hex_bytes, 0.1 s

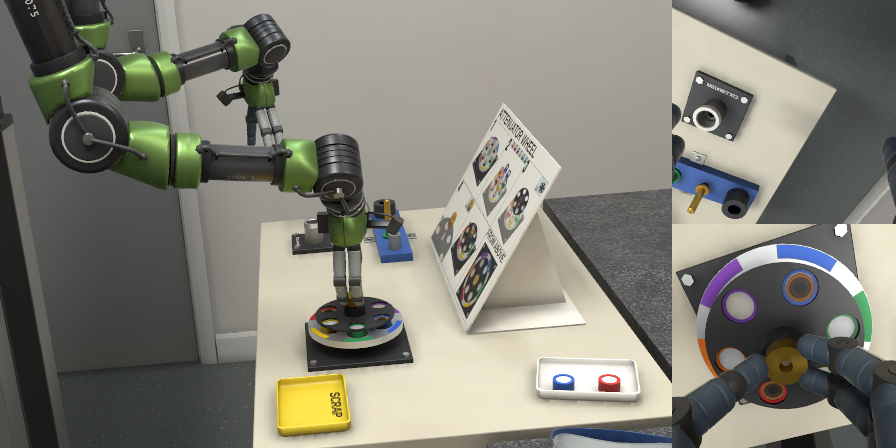R -18 655 1486, 0 100 -1, -14 -1 -99, 18, tips 0 -18 145, 12 17 146, -12 16 146. L -183 557 2004, 0 100 0, -40 0 92, 126, tips 0 75 145, 12 -74 147, -12 -74 147. Base. Camera 743, -2 34 94, 100 7 0

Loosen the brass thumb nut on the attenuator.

7FC80680180280C52AF9D800800800800800800800800800800800800800800800000800800800800800800800800800800800800
